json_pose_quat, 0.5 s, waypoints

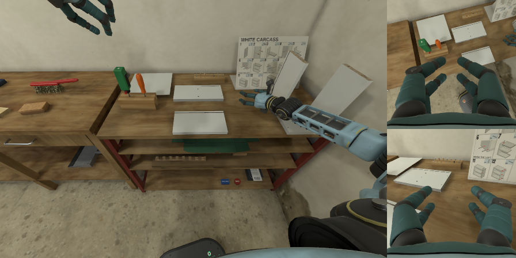R 645 -457 112, 94 10 -34, 8 -99 -8, 70, tips 19 -43 131, 19 43 131, -19 43 131, -19 -43 131. L 627 78 445, 52 -31 -79, -52 -86 0, 20, tips 19 18 131, 19 -18 131, -19 -18 131, -19 18 131. Base. Head -16 48. Camera 130 -24 540, 65 -18 -74, -27 -96 0
{"right": {"position": [0.645, -0.457, 0.112], "rotation": [0.056, -0.817, -0.009, -0.573], "gripper": 0.070, "thumb": [0.019, -0.043, 0.131], "index": [0.019, 0.043, 0.131], "middle": [-0.019, 0.043, 0.131], "ring": [-0.019, -0.043, 0.131]}, "left": {"position": [0.627, 0.078, 0.445], "rotation": [0.085, 0.912, -0.255, 0.310], "gripper": 0.020, "thumb": [0.019, 0.018, 0.131], "index": [0.019, -0.018, 0.131], "middle": [-0.019, -0.018, 0.131], "ring": [-0.019, 0.018, 0.131]}, "base": [0.000, 0.000, 0.000], "head": [-0.275, 0.831]}

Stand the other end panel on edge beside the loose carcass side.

{"right": {"position": [0.729, -0.262, 0.072], "rotation": [-0.022, -0.931, 0.091, -0.352], "ring": [-0.019, -0.043, 0.132]}, "left": {"position": [0.628, 0.079, 0.445], "rotation": [0.086, 0.912, -0.255, 0.310], "index": [0.019, -0.017, 0.132], "ring": [-0.019, 0.019, 0.131]}}
